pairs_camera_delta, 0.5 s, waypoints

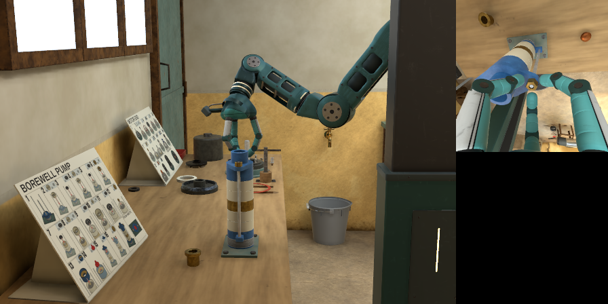R 36 1 1545, 6 100 5, 67 -8 74, 27, tips 0 -22 152, 19 11 151, -19 11 151. Base. Camera 565, -2 -98 -20

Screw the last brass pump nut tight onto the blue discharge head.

position x=+0 y=+0 z=+0 grip=-12 thumb thumb_x=+0 thumb_y=+8 thumb_z=+1 index index_x=-6 index_y=-3 index_z=+1 middle middle_x=+5 middle_y=-3 middle_z=+1 | base forward=+0 left=+0 turn_left=+0.0
